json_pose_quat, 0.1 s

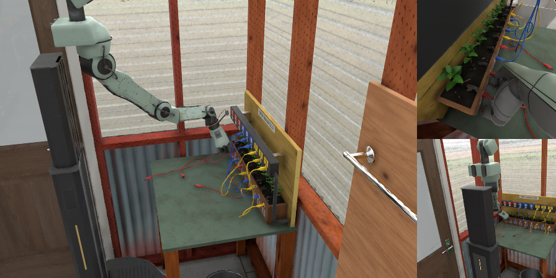R 720 263 68, 44 28 -85, 0 -95 -32, 2, tips 19 40 129, 25 68 131, 8 54 76, -13 51 68. Base. Camera 229 -1622 1121, 17 88 -45, 98 -20 -2
{"arm": {"position": [0.720, 0.263, 0.068], "rotation": [0.156, -0.961, 0.035, -0.224], "gripper": 0.002, "thumb": [0.019, 0.040, 0.129], "index": [0.025, 0.068, 0.131], "middle": [0.008, 0.054, 0.076], "ring": [-0.013, 0.051, 0.068]}, "base": [0.000, 0.000, 0.000]}

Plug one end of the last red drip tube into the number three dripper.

{"arm": {"position": [0.719, 0.263, 0.068], "gripper": 0.008, "thumb": [0.019, 0.035, 0.129], "index": [0.024, 0.074, 0.131], "middle": [0.008, 0.054, 0.077], "ring": [-0.013, 0.051, 0.069]}}
